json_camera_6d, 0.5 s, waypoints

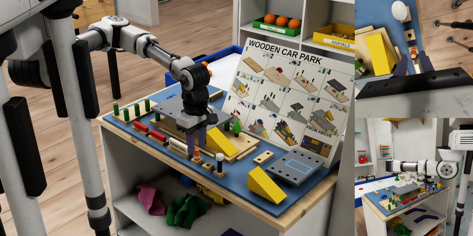R 56 85 1257, 4 87 49, -72 36 -59, 34. Base. Camera 757, -4 -87 -49
{"arm": {"position": [0.056, 0.085, 1.257], "rotation": [0.689, 0.326, -0.647, -0.724, 0.362, -0.588], "gripper": 0.034}, "base": [0.000, 0.000, 0.000]}

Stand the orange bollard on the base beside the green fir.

{"arm": {"position": [0.057, 0.108, 1.271], "rotation": [0.689, 0.326, -0.648, -0.724, 0.362, -0.587], "gripper": 0.034}, "base": [0.000, 0.000, 0.000]}
